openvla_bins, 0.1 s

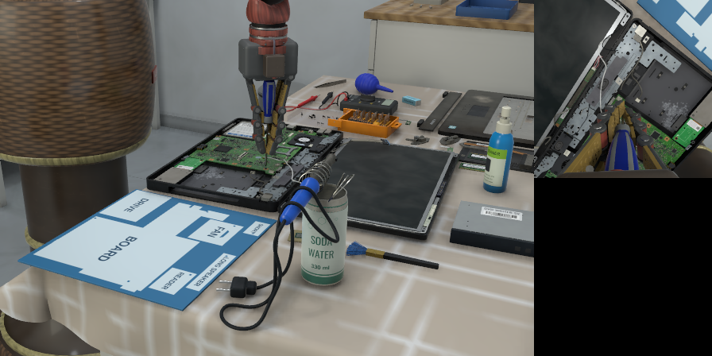R -1 -63 1161, -2 92 39, -96 9 -25, 10. Base. Camera 457, 1 -92 -39

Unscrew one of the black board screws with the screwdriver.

127 128 129 127 164 143 3 128 128 128
